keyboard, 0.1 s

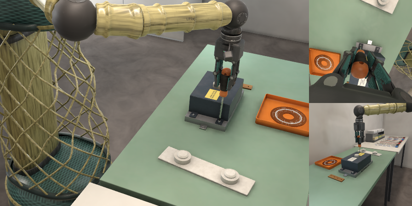R 252 690 1212, 1 100 0, -88 0 48, 31. Camera 1701, 2 54 84, 100 -3 0

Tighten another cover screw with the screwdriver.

> e11 x9
